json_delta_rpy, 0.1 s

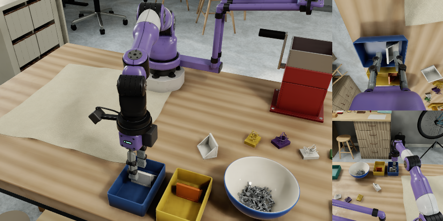R 445 124 55, 1 0 -100, -100 0 -1, 28. Camera 880 362 567, -75 -30 -59, -37 93 0

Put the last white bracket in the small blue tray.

{"arm": {"position": {"x": -6.7, "y": 4.4, "z": 13.4}, "rotation": {"roll": 0.2, "pitch": -0.5, "yaw": -2.5}}}
